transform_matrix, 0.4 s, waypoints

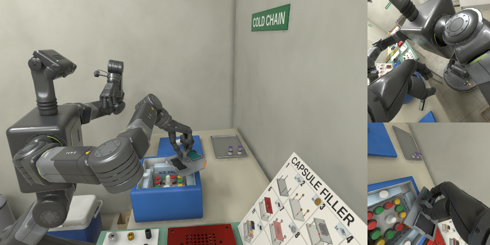R 494 -147 213, 6 -20 -98, 95 30 0, 11, tips 16 34 124, 23 60 125, 6 59 126, -10 42 56, -22 41 51. L 219 219 301, 0 0 -100, 44 90 0, 27, tips 15 -25 125, 23 -68 126, 6 -68 126, -10 -40 66, -22 -39 60. Base. Camera 337 -892 628, 21 91 -36, 97 -24 -6
right matrix: -0.295 0.953 0.064 0.494 0.931 0.302 -0.205 -0.147 -0.215 -0.001 -0.977 0.213; gripper: 0.011; thumb: 0.016 0.034 0.124; index: 0.023 0.060 0.125; middle: 0.006 0.059 0.126; ring: -0.010 0.042 0.056; little: -0.022 0.041 0.051
left matrix: -0.900 0.435 -0.005 0.219 0.435 0.900 -0.001 0.219 0.004 -0.003 -1.000 0.301; gripper: 0.027; thumb: 0.015 -0.025 0.125; index: 0.023 -0.068 0.126; middle: 0.006 -0.068 0.126; ring: -0.010 -0.040 0.066; little: -0.022 -0.039 0.060
base: 0.000 0.000 0.000

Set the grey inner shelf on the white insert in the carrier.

right matrix: 0.147 0.988 -0.038 0.446 0.967 -0.152 -0.206 -0.108 -0.210 -0.006 -0.978 0.191; gripper: 0.000; thumb: 0.018 0.055 0.117; index: 0.022 0.051 0.122; middle: 0.005 0.048 0.120; little: -0.021 0.041 0.051
left matrix: -0.900 0.435 -0.003 0.219 0.435 0.900 -0.002 0.219 0.002 -0.003 -1.000 0.301; index: 0.024 -0.066 0.126; middle: 0.006 -0.067 0.126; ring: -0.010 -0.040 0.065
